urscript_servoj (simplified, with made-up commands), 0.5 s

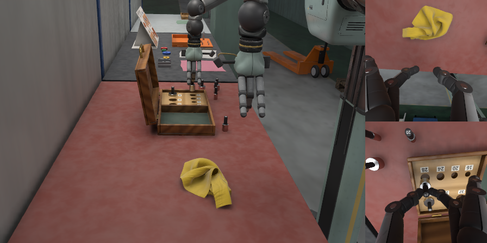R joints 87 47 -107 88 -69 0 41, 552 -298 114, 0 5 -100, 0 100 5, 7, tips 0 -14 144, 23 88 141, 0 11 147, -23 81 144. L joints 132 68 -138 112 -77 10 -140, 450 419 258, 0 0 -100, 0 -100 0, 28, tips 0 24 145, 23 -101 131, 0 -22 147, -23 -101 131. Torso joints 849. Base. Camera 653 1370 611, -3 -92 -40, -100 2 2
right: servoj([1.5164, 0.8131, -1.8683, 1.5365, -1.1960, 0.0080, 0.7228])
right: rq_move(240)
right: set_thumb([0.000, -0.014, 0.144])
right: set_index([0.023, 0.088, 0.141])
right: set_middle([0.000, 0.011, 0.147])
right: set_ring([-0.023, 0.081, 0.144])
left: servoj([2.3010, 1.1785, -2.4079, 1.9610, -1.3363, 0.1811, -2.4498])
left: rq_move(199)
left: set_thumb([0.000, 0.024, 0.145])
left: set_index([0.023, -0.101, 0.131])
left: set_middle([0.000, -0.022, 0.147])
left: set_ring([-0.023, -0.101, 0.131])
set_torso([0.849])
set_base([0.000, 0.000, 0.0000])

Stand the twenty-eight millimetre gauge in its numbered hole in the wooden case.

right: servoj([1.4879, 0.8103, -1.8715, 1.5249, -1.1670, -0.0102, 0.7125])
right: rq_move(255)
right: set_thumb([0.000, 0.000, 0.139])
right: set_index([0.023, 0.089, 0.140])
right: set_middle([0.000, -0.012, 0.135])
left: servoj([2.3002, 1.1781, -2.4082, 1.9604, -1.3364, 0.1813, -2.4499])
left: rq_move(198)
left: set_thumb([0.000, 0.023, 0.145])
left: set_index([0.023, -0.103, 0.129])
left: set_ring([-0.023, -0.103, 0.129])
set_base([0.000, 0.000, -0.0002])
